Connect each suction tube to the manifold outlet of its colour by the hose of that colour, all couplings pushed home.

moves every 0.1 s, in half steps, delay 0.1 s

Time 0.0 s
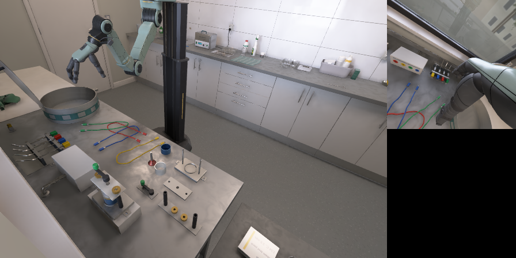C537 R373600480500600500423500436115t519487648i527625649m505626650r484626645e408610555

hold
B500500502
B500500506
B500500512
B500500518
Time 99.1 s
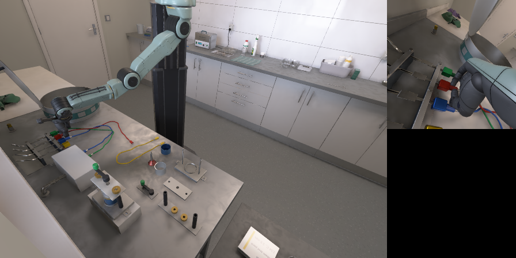C537 R329678455497600491434505575000t514545626i524568631m508554575r487551567e418606494

hold
hold
R494504481500496498500
R499502490502496496500
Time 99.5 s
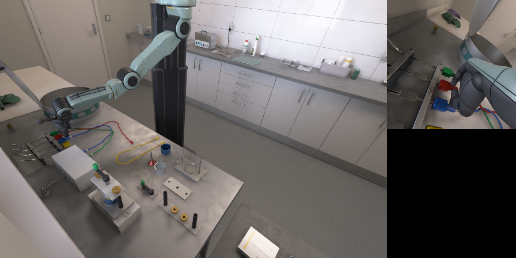C537 R329678455497600491434505575000t513545626i524568631m508554575r487551567e418605494

R502502500502494496500
R507502507502494496500
R507502505
hold
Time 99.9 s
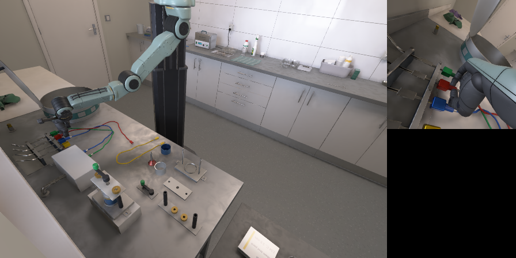C537 R330678455499600492432505573000t516544627i525567631m508554575r487551567e419609496

R505502505
hold
R502498500500500500500
hold
hold
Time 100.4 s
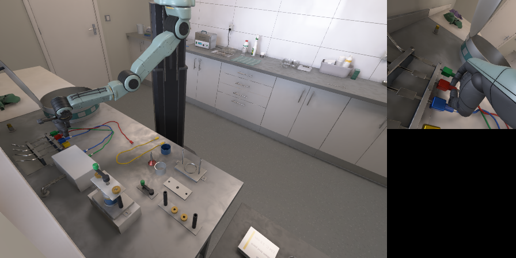C537 R330678455499600493432505573000t516544627i525567631m508554575r487551567e419608496

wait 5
Rt509526484i506474480
R502500502t505513493i503486492
R505502505t500499500i500499500
R507502507500500498500i501500500
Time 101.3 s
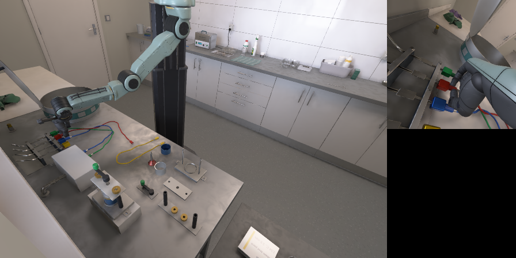C537 R330678455499600493432504573000t515543627i524567631m508554575r487551567e419608496

Ri500501500
Rt500500499
Rt500499499i500501499
Rt500495500i499505499m500500501r500499501
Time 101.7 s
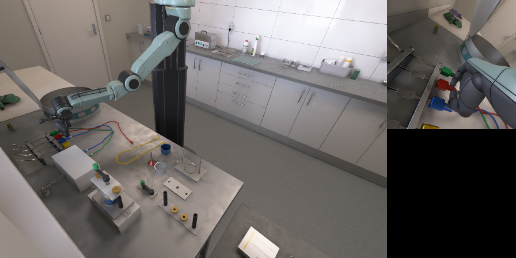C537 R330678456500600493432505573001t516541627i525569631m508554575r487551567e419609496

Rt504493501i499508499m500499507r500498506
R502506502t506493502i498509500
Rt507495502i498509501m500500507r500499507
Rt506497502m500500507r500499507
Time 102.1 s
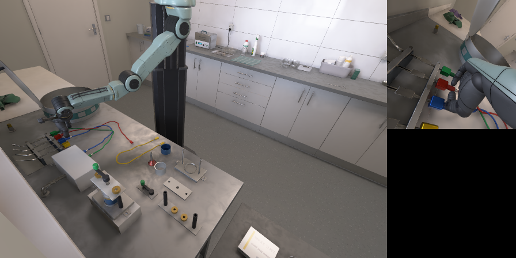C537 R331678456500600493432505573008t520536627i524573629m508553582r487549573e419609496

Ri499507502m500500506
Rm500499504
R500510504m500500502r500500501
Rt502499501i499506503r500500501
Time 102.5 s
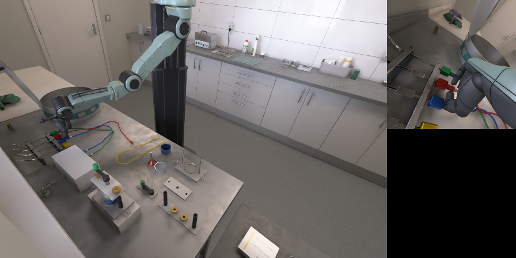C537 R331677456499600493432505573010t524534629i524576629m508552589r487548579e420609496

R500510504500500498500
R499504506t501500501
R499498508t500500501i499505503
R501486508t499500500
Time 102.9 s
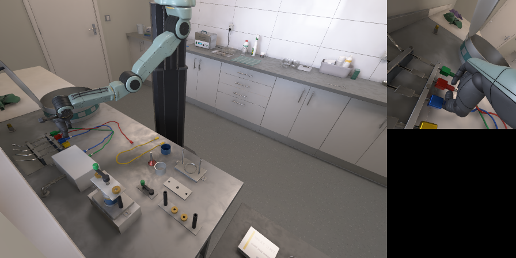C537 R331677456500600493431505573011t525534629i524577630m508553589r487548580e420610497

R505474511500498500500t498502499i499503502
R517472508498490498500t498503499i500498499
R534476502498478498500i501496498
R542480499500472498500t499501500i501496498
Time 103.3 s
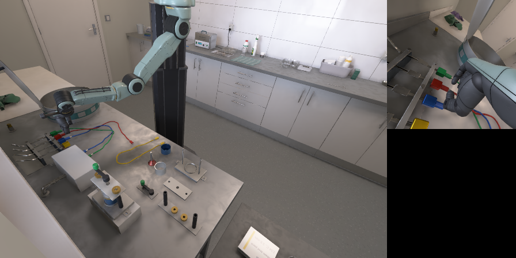C537 R333672458501600492428506569010t523537629i523579632m508553589r487548580e423614499

R548484500500464496500
R553488498501454492500
R561492499503448490500
R568492500503444492500
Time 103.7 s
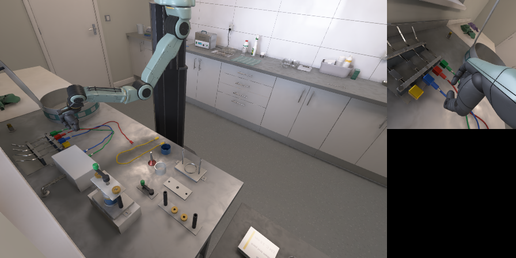C537 R345669458507600494410508543008t522537629i524576631m508553589r487548580e432626506

R575494499501444494500
R577496499499444494500
R575496499499444494500
R572496501497444496500
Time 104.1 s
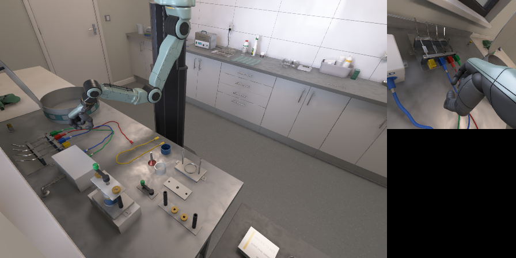C537 R364667458512599500401512496008t522537629i524576631m508553589r487548580e446637518

R568498500497446496500
R568500500497446494500
R570502501499444492500
R572502501501444494500
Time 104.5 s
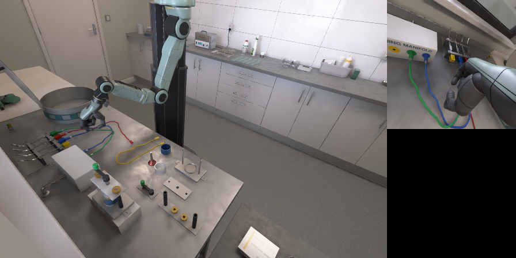C537 R378667459514599504410514460008t522537629i524576631m508553589r487548580e453641524

R574502501499444494500
R578502502499444496500
R578502502498446498500
R576500501496446498500
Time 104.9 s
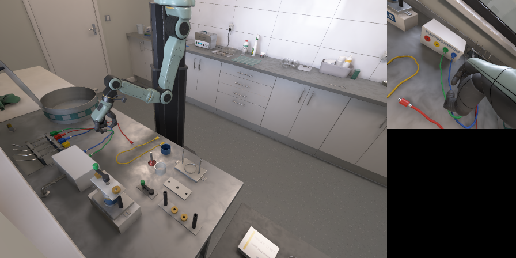C537 R397667460512599510439515422008t522537629i524576631m508553589r487548580e461645531

R572500501494444497500
R568502502492444499500
R568504502494446497500
R572506503497446494500
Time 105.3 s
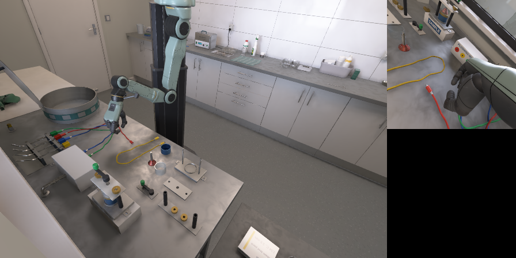C537 R411667460507599510472512405008t522537629i524576631m508553589r487548580e466646535

R578510504499444492500
R580514504501444494500
R578516504497446496500
R574516505492446497500
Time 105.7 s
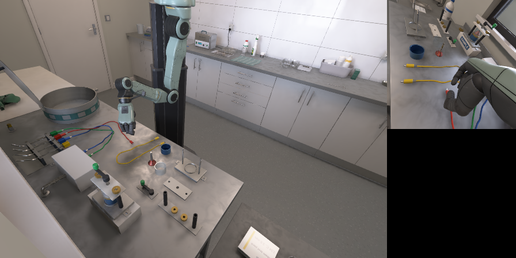C537 R428669461505599512515511402008t522537629i524576631m508553589r487548580e469647538

R570520507490446497500
R568528506491446495500
R560530503491450493500
R548526502493460493500
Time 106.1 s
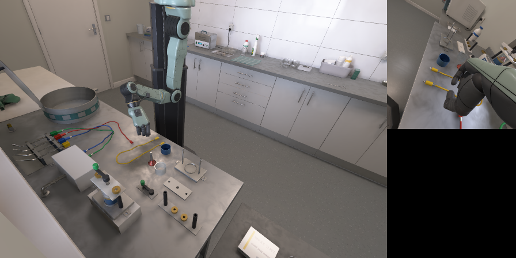C537 R445674463503600505558502419008t522537629i524576631m508553589r487548580e474648542

R532520502497474494500
R514508502
R502502500500498498500
hold
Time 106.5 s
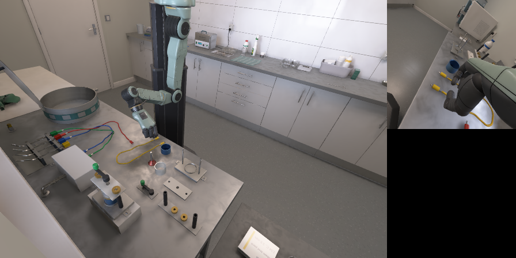C537 R449677463505600504567500426008t522537629i524576631m508553589r487548580e474648542

R500500500
hold
hold
R507510505t500497500i500502500
R515518512
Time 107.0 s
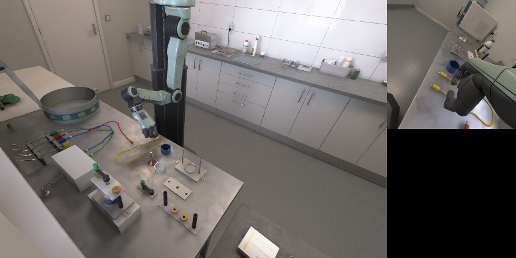C537 R450678463505600504567499426009t522536629i524577631m508553589r487548580e475648542

R520526517502500500500
R522530519
R516528514
R509522507
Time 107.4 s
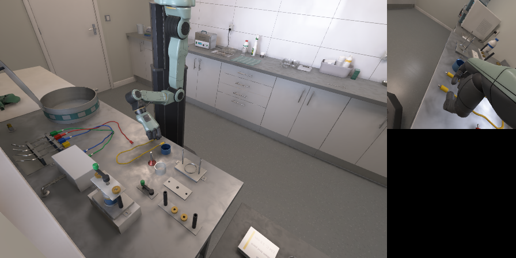C537 R454684467505600505567500426012t522534629i524578631m508553589r487548580e479648547

R505520505
R502518502
R500514500
R500510500
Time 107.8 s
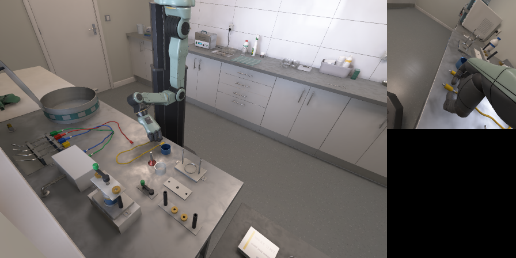C537 R454688468505600505567500426012t522534629i524578631m508553589r487548580e480648549

R500510500
R500512500
hold
hold
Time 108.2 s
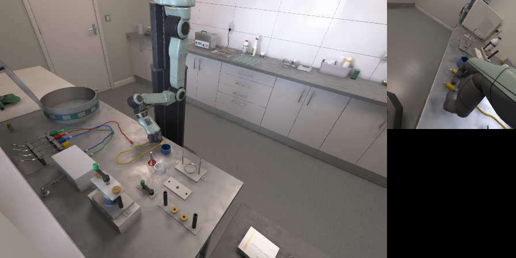C537 R454689467505600505567500426012t522534628i524578630m508553589r487548580e480648549

Rt500501500i500499500
Rt500505500i500496500
Ri500496501
Ri500496501
Ri500496501
Ri500496501
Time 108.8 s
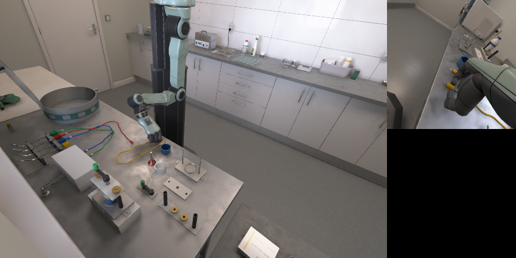C537 R454689467505600505567500426005t522539628i524573630m508553589r487548580e480648549

Rt500501501i501496501
Rt500503501i501496501
Rt500499500i500500501
Rt501511494i501490494m500500498r500500498
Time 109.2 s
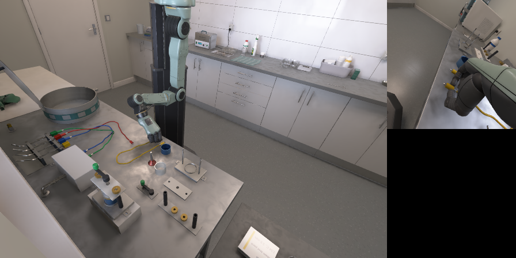C537 R454689467505600505567500426002t522540629i525570631m508553589r487548580e480648549

Rt503522487i504480486m500499496r500500496
Rt504529482i506474481
Rm500500496r500500496
Rt505528483i506474482m500500496r500500497
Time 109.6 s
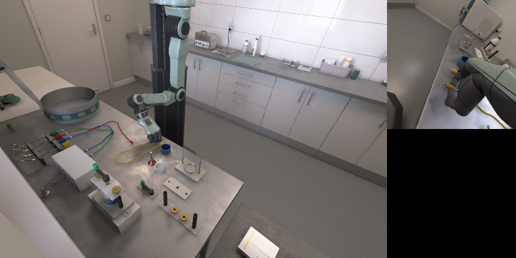C537 R454689467505600505567500426000t522543626i525568629m508552586r487548576e480648549

Rt505527484i506473482m500500496r500500497
Rm500500496r500501497
hold
Ri506473481m500500496r500501497
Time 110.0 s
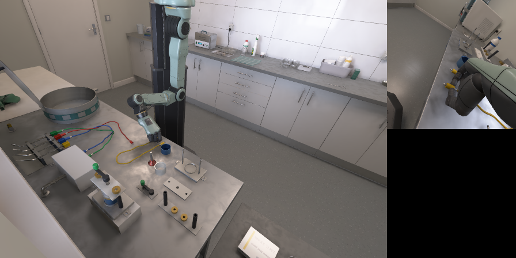C537 R454689467505600505567500426000t522544627i525568629m508552581r487549572e480648549

hold
Rm500501498r500501497
hold
R502498502m500502499r500502498
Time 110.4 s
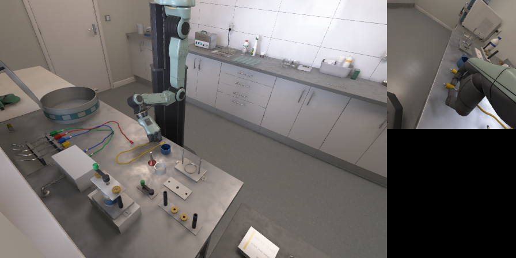C537 R454689467505600505567500426000t521544627i525568629m508552577r487550569e480648549

R500488500
R498476498500504500500
R495464493500512500500
R486450486498528502500
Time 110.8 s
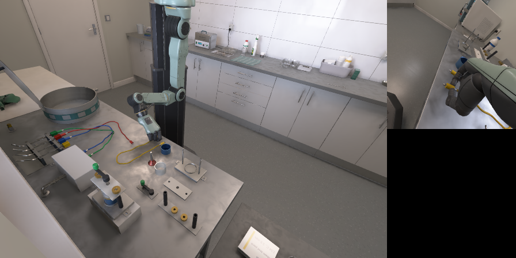C537 R454686467505600505565500424000t521544627i525568630m508554576r487552567e480648549

R476442479498544502500
R474452479502552498500
R474466479506554497500
R473472474506554497500
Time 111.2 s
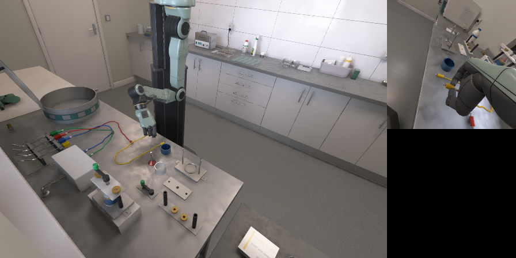C537 R449675463507600504536501407000t521544627i525568630m508554576r487552567e480648549

R469470470504552497500
R467466470498552498500
R465468470494554501500
R465476470494554501500
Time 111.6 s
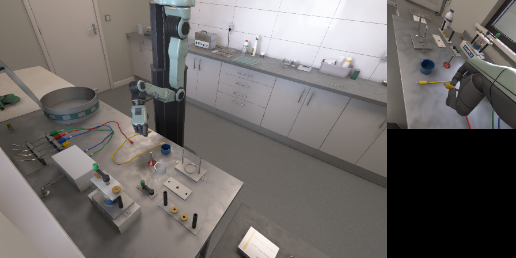C537 R442668456511599501496502400000t521544627i525568630m508554576r487552567e479648547

R465484472496552501500
R465492470496552501500
R463498469498554500500
R462502469498554498500
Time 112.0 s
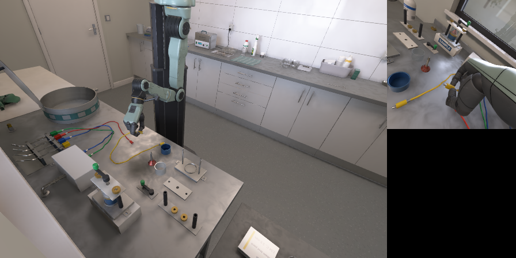C537 R435665449510599494456499410000t521544627i525568630m508554576r487552567e478648545

R462502465496554498500
R460500465494554497500t507527484i506473480
R460500467492552499500
R463500469490552503500
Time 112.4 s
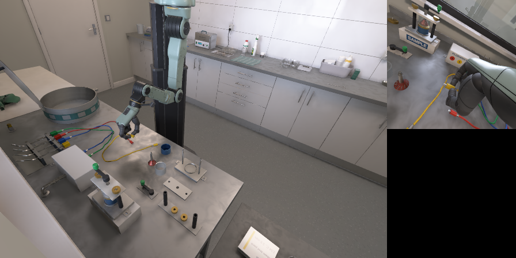C537 R425664441509599487423499436000t521544627i525568630m508554576r487552567e475648539

R467500472490554503500
R469502472492554503500
R467506472492552503500
R465508470494552501500
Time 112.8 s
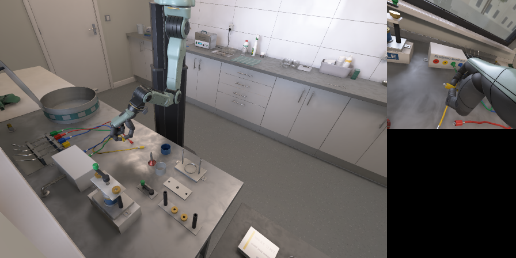C537 R419665435502598478405494468000t521544627i525568630m508554576r487552567e474647534

R464510467494554499500
R460510467492554501500
R460510467492552503500
R463508469489552505500
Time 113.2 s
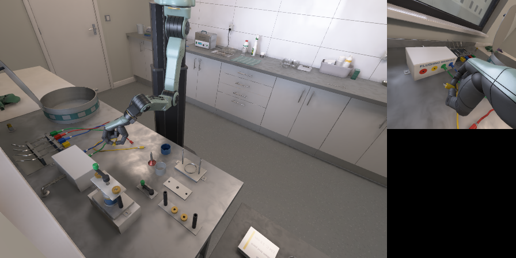C537 R410667427492596474401494509000t521544627i525568630m508554576r487552567e471644521

R469506472485552504500
R471510472487552506500
R469514474489550507500
R475514477491542505500
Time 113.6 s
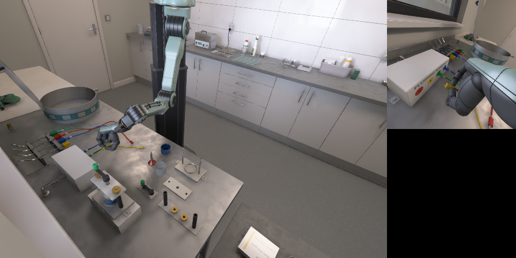C537 R402669421477593471413493548000t521544627i525568630m508554576r487552567e468638506

R480512481496534503500
R489506491498520502500
hold
hold
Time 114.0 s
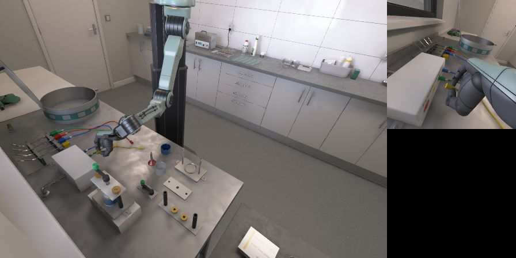C537 R397671417467591474428493569000t521544627i525568630m508554576r487552567e465632495

hold
hold
hold
R498506498505500495500
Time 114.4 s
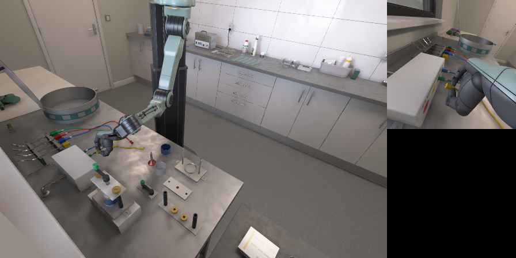C537 R397671417467591474428493569000t521544627i525568630m508554576r487552567e465632495

R497510496511502489500
R495514493518504486500
R495520493520504484500
R493520491520504482500t508527484
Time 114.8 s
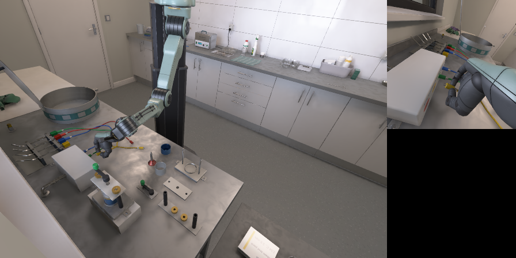C537 R396674416473595482428493569000t521544627i525568630m508554576r487552567e462628490

R493518491520506482500
R493514489518504484500
R493512491514502488500
R495506493
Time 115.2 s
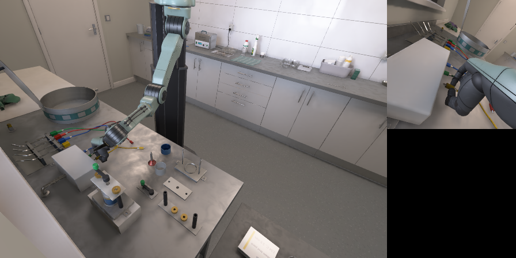C537 R395679415486599499430490571000t523543627i525568630m508554576r487552567e455613476

R495500493
R495498493500500500500
R495498493
R495500491
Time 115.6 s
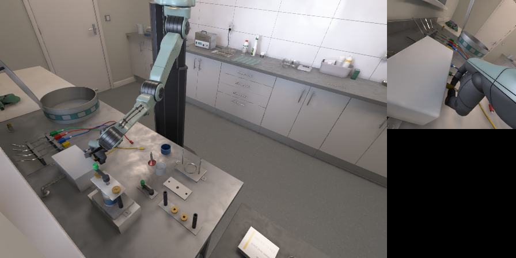C537 R394679413487599501430490571000t523543627i525568630m508554576r487552567e454611474

R495500491
R495500491500498500500
R493498491500496500500
R493498489500496500500
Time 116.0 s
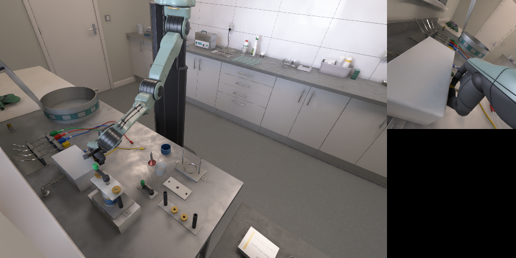C537 R393679412487599501429490570000t522543627i525568630m508554576r487552567e453607472

R492500485500496500500
R492500483500494500500
R492498483
R490498481498496500500t505527482
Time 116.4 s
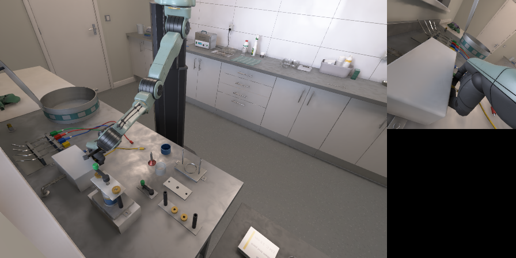C537 R393679411487599501427490568000t522544627i525568630m508554576r487552567e453606471

R491500479500494498500
R493500479
R493500479500496500500
R493500479
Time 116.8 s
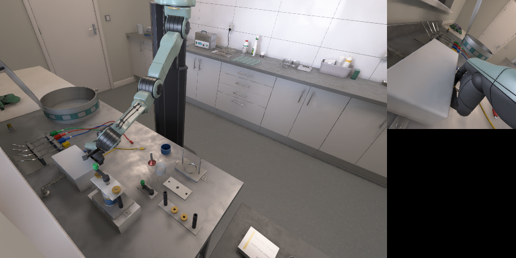C537 R392679410488599501426490567000t519545626i524569630m508554576r487552567e452604470

R495502479500496500500
hold
R494500481
hold
hold
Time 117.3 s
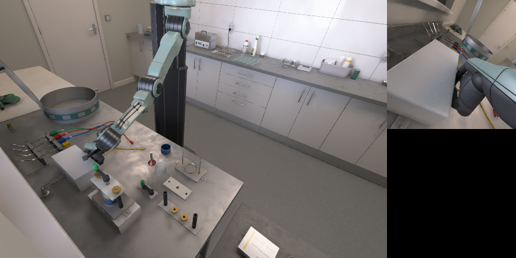C537 R392679410487599501426490566000t518545626i524569630m508554576r487552567e452604469

R497500490500500500500
R499500496500502500500
R502500502500504498500
R505500507500504498500
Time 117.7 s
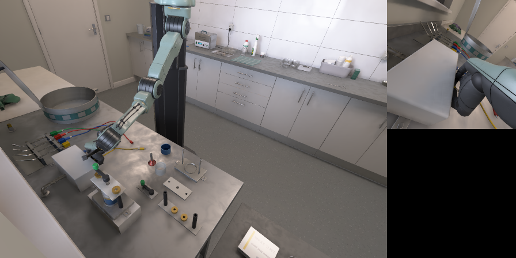C537 R392679410487599500427490568000t518545626i525569630m508554576r487552567e452605470

R505500507502502500500
hold
hold
R502498502500500500500
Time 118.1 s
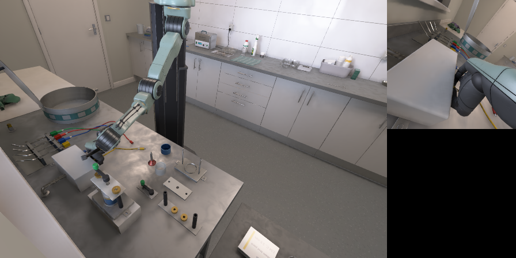C537 R392679410487599501428490569000t519545626i525569630m508554576r487552567e453606471

hold
hold
hold
Rt504517491i503482490
R503500506t501503499i501496499
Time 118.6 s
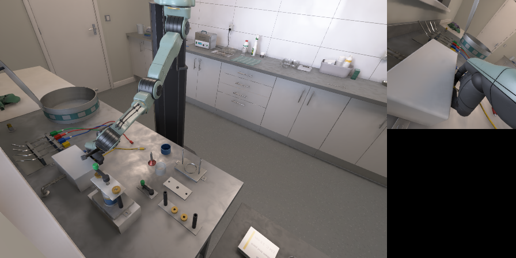C537 R392679410487599501428490569000t519544626i525569630m508554576r487552567e452606471

R505502507t500499500i500499500
Ri499500499
Rt500500499i500500499
Rt500500499i500501499
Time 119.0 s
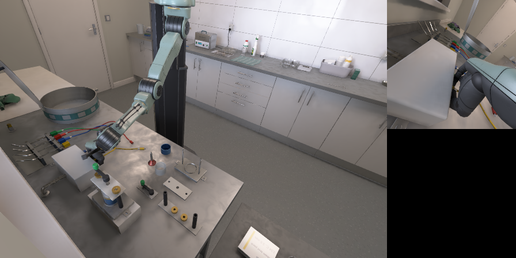C537 R392679411487599501428490569001t519542627i525570631m508554576r487552567e453607471

Rt500497499i500503499
Rt501492501i498508500m500499505r500498505
Rt502491502i498509500m500500507r500498506
Rt502495502m500500507r500499506
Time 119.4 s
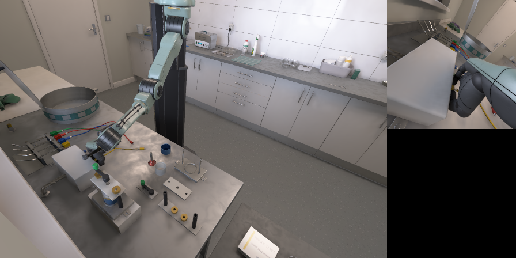C537 R392679411487599501428490569009t520536627i524575630m508554579r487551570e453607472

R498500502t502499501m500500507r500499507
Ri499504501m500499506r500499506
Rr500499504
R498502504m500499502r500499502
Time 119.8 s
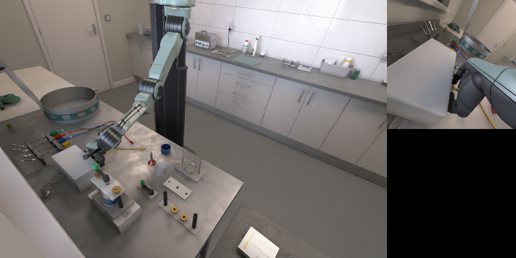C537 R393679411487599501428490569013t522534628i523579630m508553588r487549578e453607472

hold
Ri499502501
R500498502i499502502
R501492504
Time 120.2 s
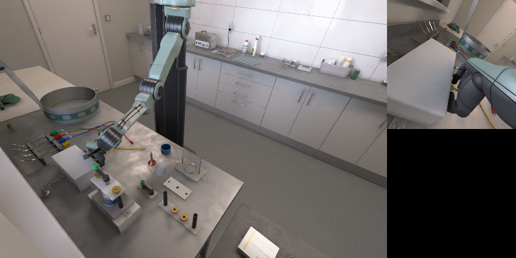C537 R393679411487599501428490569013t522534628i523580630m508552589r487548579e453608472

R504484502i500500501
R506474503i500498499
R509472505500496498500
R513478510499486496500i500498499
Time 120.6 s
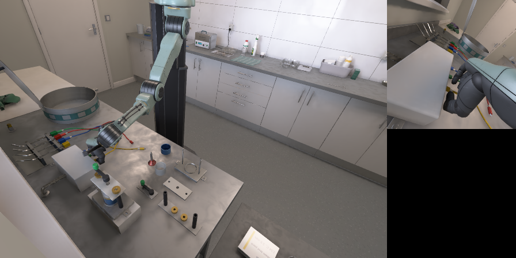C537 R394674412488599501427491568013t522534628i523580631m508552589r487548579e455612475

R515484512497478496500
R514484514497474496500
R513488512501466490500
R513492510506456485500
